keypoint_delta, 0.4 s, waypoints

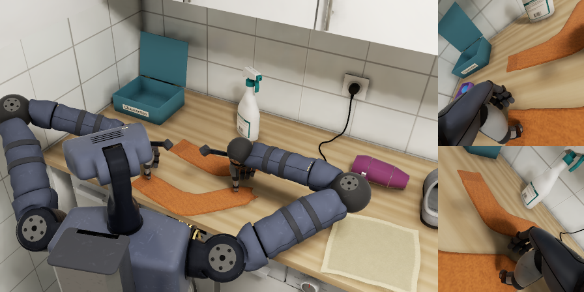R 68 946 1074, 0 100 -4, 17 4 98, 44, tips 15 18 124, 21 76 125, 4 76 125, -12 77 122, -28 79 109. L -207 946 1128, -1 100 -4, -17 -4 -98, 44, tips 15 -17 124, 21 -76 125, 4 -77 126, -12 -77 122, -27 -79 110. Base. Camera 980, 1 60 80, 100 -1 0

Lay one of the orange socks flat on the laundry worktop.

R503519500499500498499500507t500500500i500500499m500500500l500500500 L498519500501499503498499495t500500500i500500500m500500499r500500500l500500500 B500500500
